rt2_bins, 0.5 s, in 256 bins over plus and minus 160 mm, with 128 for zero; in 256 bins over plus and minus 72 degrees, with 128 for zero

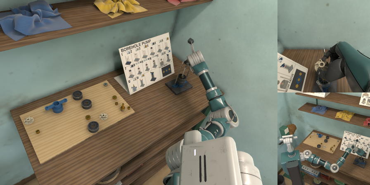R 12 -858 219, 37 -53 -77, -82 -57 0, 15, tips 15 27 124, 15 69 125, 6 44 66, -10 42 59, -22 40 54. Base. Camera 226 129 886, 4 -69 -72, -98 -18 12

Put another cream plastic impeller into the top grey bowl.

0 128 128 108 128 128 129 255 128 128 128 128 128 128 128 128 128 128 128 128 128 128 128 128 128 128
